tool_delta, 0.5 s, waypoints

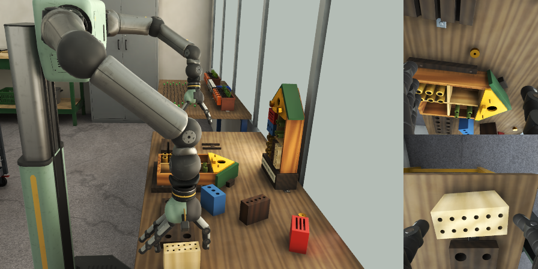R -31 579 759, -1 100 0, -99 -1 -17, 108, tips 0 -64 145, 23 102 129, 0 62 146, -23 102 129. L -17 477 1529, 4 95 -30, 99 0 15, 126, tips 0 75 145, 23 -74 147, 0 -74 147, -23 -74 147. Base. Camera 659, 1 33 94, 100 -4 0

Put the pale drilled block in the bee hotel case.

R500500503500500500494t500504500i500500500m500496500r500500500 L501500500500500501500t500500500i500501500m500500500r500500500 B500500500
